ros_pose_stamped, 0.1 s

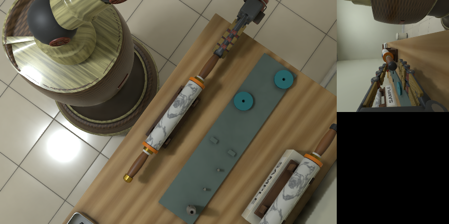R 422 256 64, -4 -98 -20, -4 21 -98, 37. Base. Camera 467 -99 1352, -6 7 -100, 83 56 -1
pose: {position: {x: 0.4218, y: 0.2557, z: 0.0643}, orientation: {x: 0.002, y: -0.776, z: 0.630, w: 0.025}}
gripper: {position: 0.0372}
base: {forward: 0.0000, left: 0.0000, turn_left: 0.000}

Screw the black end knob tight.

pose: {position: {x: 0.4221, y: 0.2562, z: 0.0635}, orientation: {x: 0.191, y: -0.751, z: 0.607, w: 0.175}}
